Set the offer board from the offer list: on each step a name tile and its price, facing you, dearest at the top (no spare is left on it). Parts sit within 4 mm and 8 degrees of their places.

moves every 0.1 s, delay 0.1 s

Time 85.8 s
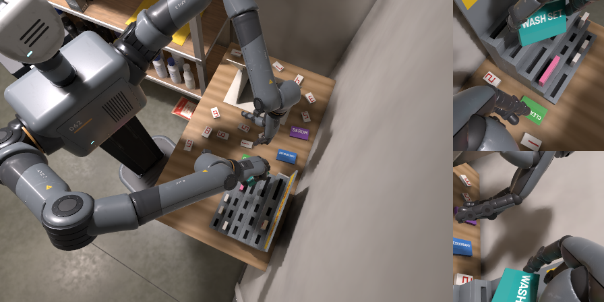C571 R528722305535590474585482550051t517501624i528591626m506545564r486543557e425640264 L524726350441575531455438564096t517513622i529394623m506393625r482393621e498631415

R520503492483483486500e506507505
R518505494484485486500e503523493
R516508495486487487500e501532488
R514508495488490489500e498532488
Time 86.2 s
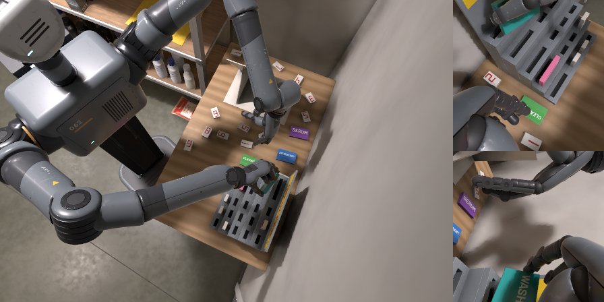C571 R537723301560572466564483575051t517501624i528591626m506545564r486543557e427643266 L524726351441575531455438564096t517513622i529394623m506393625r482393621e498631415

R511509497490491491500
R509509499492493492500
R508509500494495494500
R505508500496496496500
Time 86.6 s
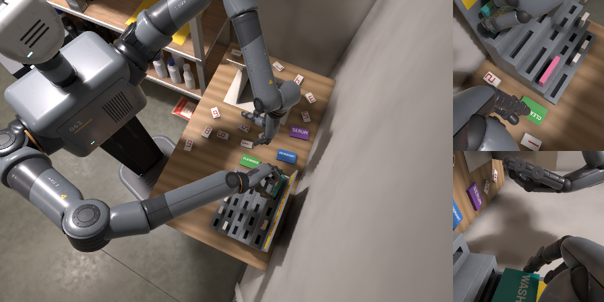C571 R543727299574558465551487585051t517501624i528591626m506545564r486543557e427656262 L524726350441575531455438564096t517513622i529394623m506393625r482393621e498631416

R503505499
R501502499500499499500
R499500500500500499500
R499499500
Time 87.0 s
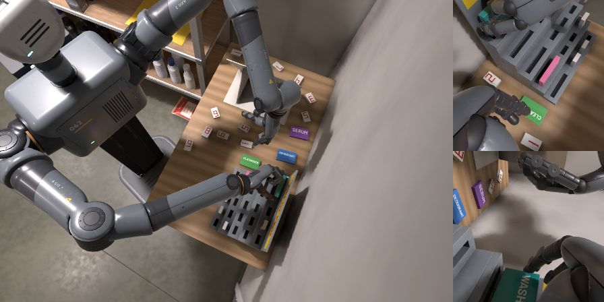C571 R545729299577554466547488588051t517501624i528591626m506545564r486543557e427660262 L524726350441575531455438564096t517513622i529394623m506393625r482393621e498631415

hold
hold
hold
R500502500499498500500
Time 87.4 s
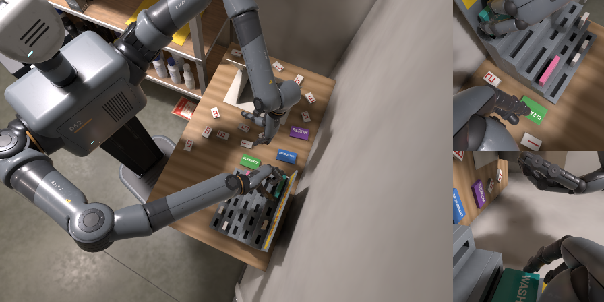C571 R545729299578553466547488588051t517501624i528591626m506545564r486543557e427661261 L524726350441575531455438564096t517513622i529394623m506393625r482393621e498631415

R499505500499497499500
R499505500
R500504500
R500504500
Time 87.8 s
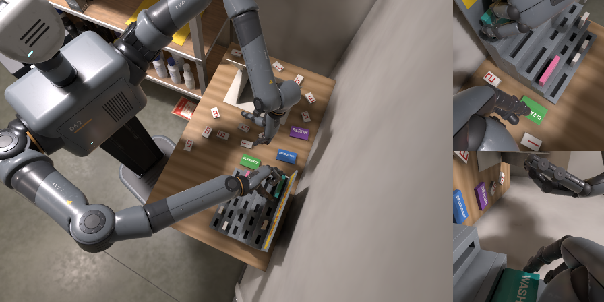C571 R545730299579552467544488589051t517501624i528591626m506545564r486543557e427663261 L524726350441575531455438564096t517513622i529394623m506393625r482393621e498631415

R500504500
R500503500
hold
hold
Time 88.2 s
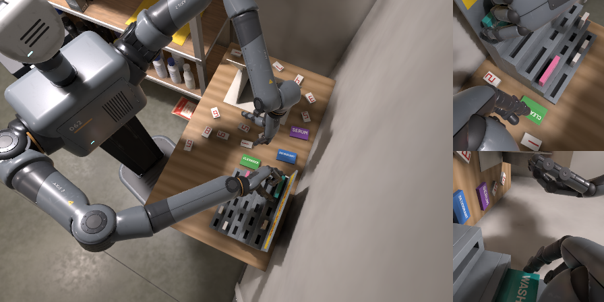C571 R545732299579552467544488589051t517501624i528591626m506545564r486543557e427664261 L524726350441575531455438564096t517513622i529394623m506393625r482393621e498631415

hold
R499502501
R499504500
R500505500
R500504500t502513501i499488501
